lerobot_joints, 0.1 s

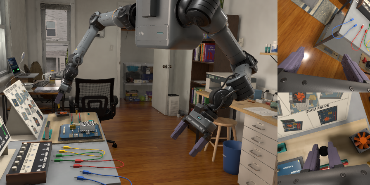R joints 37 95 -96 95 -10 -14 -65, 289 -662 147, 36 -23 -91, -47 -88 3, 23. L joints -53 3 38 128 -62 -23 -137, 192 330 171, 53 -28 -80, -8 -96 28, 94. Torso joints 613. Camera 858 932 517, -60 -78 -18, -80 60 3
{"right_j1.pos": 37.4, "right_j2.pos": 94.8, "right_j3.pos": -96.2, "right_j4.pos": 95.2, "right_j5.pos": -9.6, "right_j6.pos": -13.7, "right_j7.pos": -65.1, "right_grip.pos": 25, "left_j1.pos": -53.5, "left_j2.pos": 3.4, "left_j3.pos": 38.2, "left_j4.pos": 128.5, "left_j5.pos": -61.8, "left_j6.pos": -22.7, "left_j7.pos": -137.5, "left_grip.pos": 100, "t1.pos": 612.8}

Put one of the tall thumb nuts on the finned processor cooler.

{"right_j1.pos": 35.6, "right_j2.pos": 95.9, "right_j3.pos": -95.7, "right_j4.pos": 102.4, "right_j5.pos": -7.9, "right_j6.pos": -14.1, "right_j7.pos": -73.6, "right_grip.pos": 0, "left_j1.pos": -53.5, "left_j2.pos": 3.4, "left_j3.pos": 38.2, "left_j4.pos": 128.5, "left_j5.pos": -61.8, "left_j6.pos": -22.7, "left_j7.pos": -137.5, "left_grip.pos": 100, "t1.pos": 612.8}
